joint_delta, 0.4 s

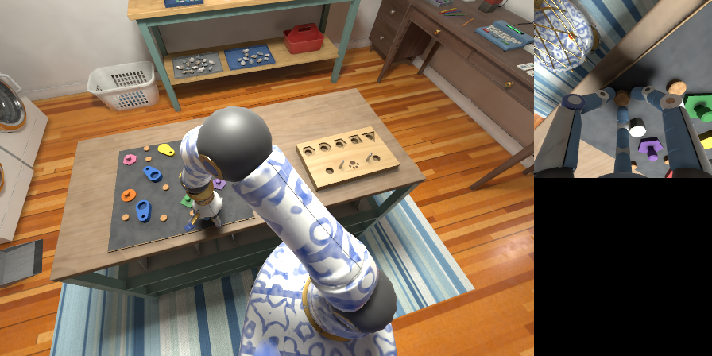R joints -59 44 0 109 3 27 16, 268 381 26, 0 1 -100, 75 66 1, 28, tips 0 -22 147, 20 11 147, -19 11 147. Torso joints 542. Base. Camera -20 159 774, 53 6 -85, 12 -99 0

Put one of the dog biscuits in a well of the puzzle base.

R500500500500500500500478t500506500i495497500m506496500
